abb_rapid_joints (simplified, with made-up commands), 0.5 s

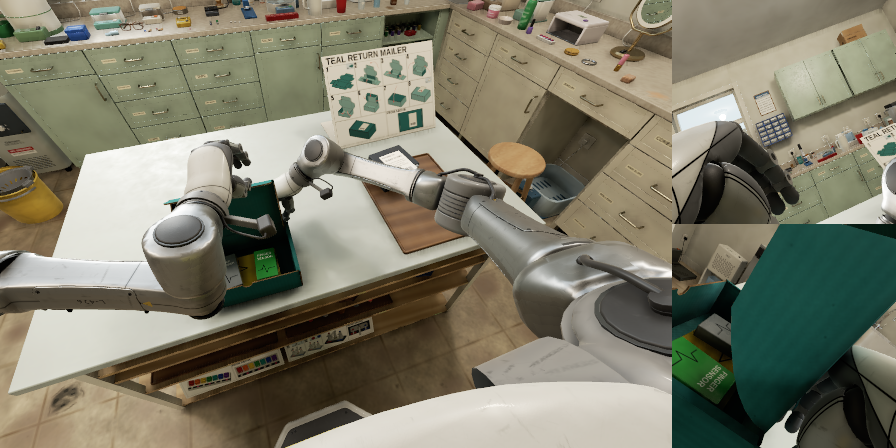R joints 50 32 -55 64 -74 55 109, 646 -24 855, 2 20 -98, 5 98 20, 30, tips 15 28 134, 26 74 136, 7 74 135, -11 44 71. L joints 65 42 -87 136 -17 -93 110, 565 4 1103, 64 -30 -71, -75 -2 -67, 19, tips 16 -33 134, 24 -68 136, 7 -67 136, -12 -68 131. Torso joints 759. Base. Head -19 51. Camera 128 -25 1452, 59 -20 -78, -32 -95 0
T_ROB_R: MoveAbsJ [50.5,32.3,-54.7,63.6,-73.7,55.2,108.8], v10, fine, tool0;
T_ROB_R: g_MoveTo 29.6;
T_ROB_R: Set_thumb [14.8,27.7,134.0];
T_ROB_R: Set_index [25.9,73.5,135.8];
T_ROB_R: Set_middle [6.9,73.5,135.3];
T_ROB_R: Set_ring [-10.7,43.7,71.3];
T_ROB_L: MoveAbsJ [65.0,42.4,-86.6,135.9,-16.9,-93.4,109.8], v10, fine, tool0;
T_ROB_L: g_MoveTo 18.7;
T_ROB_L: Set_thumb [15.6,-32.7,134.4];
T_ROB_L: Set_index [24.5,-67.8,135.7];
T_ROB_L: Set_middle [7.0,-67.5,135.5];
T_ROB_L: Set_ring [-11.8,-67.8,131.0];
Set_torso [758.8];
Set_base [0.0,0.0,0.0];
Set_head [-18.8,50.8];

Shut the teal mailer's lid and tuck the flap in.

T_ROB_R: MoveAbsJ [50.6,32.4,-54.7,63.9,-73.7,55.2,109.0], v10, fine, tool0;
T_ROB_R: g_MoveTo 29.9;
T_ROB_R: Set_thumb [14.8,28.2,133.7];
T_ROB_R: Set_index [25.9,73.4,135.8];
T_ROB_R: Set_middle [6.9,74.3,135.1];
T_ROB_R: Set_ring [-10.3,43.2,70.6];
T_ROB_L: MoveAbsJ [70.5,49.8,-70.7,131.1,29.4,-76.7,107.1], v150, fine, tool0;
T_ROB_L: g_MoveTo 47.3;
T_ROB_L: Set_thumb [13.1,-18.6,134.4];
T_ROB_L: Set_index [24.5,-82.2,135.7];
T_ROB_L: Set_middle [6.8,-82.0,135.5];
T_ROB_L: Set_ring [-11.8,-82.5,131.5];
Set_torso [757.0];
Set_base [-0.1,-0.1,0.0];
